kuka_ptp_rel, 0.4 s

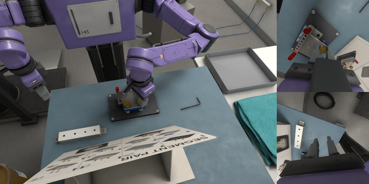R joints 123 64 72 125 -36 -112 -23, 399 -223 1043, 0 0 -100, -88 -48 0, 30. L joints 73 37 113 107 -50 -134 -127, 466 112 976, 0 0 -100, 89 45 0, 26. Torso joints 745. Base. Camera 817 40 1537, -57 10 -81, 21 98 -2

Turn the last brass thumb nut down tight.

R: PTP_REL {A1 0.03, A2 0.15, A3 0.00, A4 0.10, A5 0.00, A6 -0.04, A7 -0.01}
L: PTP_REL {A1 0.07, A2 -0.10, A3 -0.06, A4 0.10, A5 0.10, A6 -0.02, A7 0.00}
L: GRIP(40.9)
